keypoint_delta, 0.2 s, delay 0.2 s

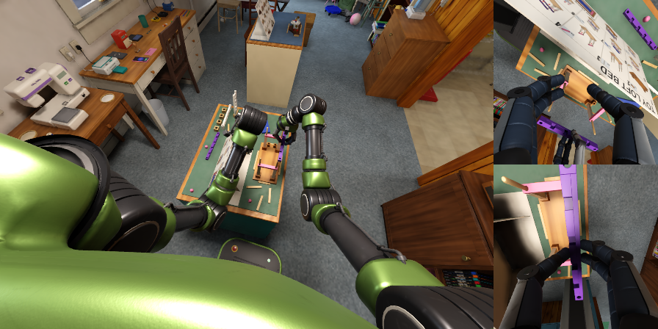R 176 664 504, 4 100 1, 97 -4 -23, 11, tips 0 -15 146, 12 13 147, -12 13 147. L -11 614 440, -2 100 0, -31 -1 95, 33, tips 0 26 145, 12 -25 146, -12 -25 146. Base. Camera 934, 0 87 49, 100 0 0

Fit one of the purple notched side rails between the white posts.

R493518515512500491490501497t500510496i500493497m500491497 L398527547488503490524499499t500500500i500500500m500500500 B500500500
